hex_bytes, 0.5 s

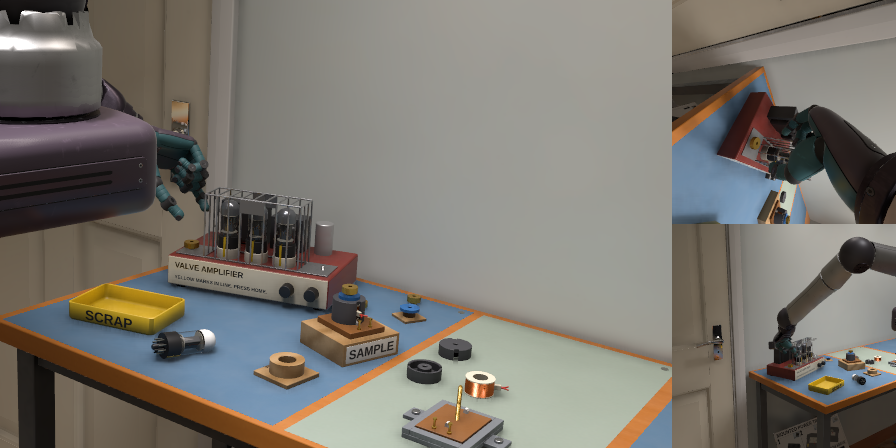R -193 357 1384, 57 77 -30, 47 0 89, 32, tips 15 14 124, 15 79 125, 6 44 74, -10 40 66, -21 39 60. Camera 473, 2 26 97, 100 -7 0

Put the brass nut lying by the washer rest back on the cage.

3BD8A77CB7DDB15699AA6800800800800800800800800800800800800800800800
